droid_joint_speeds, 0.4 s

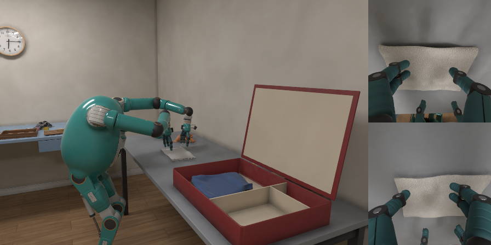R joints 92 12 -62 84 64 -96 -25, 441 131 78, 11 6 -99, -34 94 2, 79, tips 0 -49 145, 12 48 147, -12 48 147. L joints 97 55 -78 77 -82 84 -31, 561 207 85, -10 -4 -99, 30 -95 1, 79, tips 0 49 146, 12 -48 147, -12 -48 147. Torso joints 438. Base. Camera 464 -1757 608, 5 98 -18, 100 -5 0

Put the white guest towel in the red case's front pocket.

[0.02, -0.26, -0.08, -0.39, -0.10, 0.11, 0.01, 0.37, 0.000, 0.000, 0.000, 0.000, 0.000, 0.000, 0.000, 0.000, 0.000, -0.10, -0.06, -0.03, -0.05, -0.06, -0.10, -0.02, 0.37, 0.000, 0.000, 0.000, 0.000, 0.000, 0.000, 0.000, 0.000, 0.000, 0.000, 0.000, 0.000, 0.000]
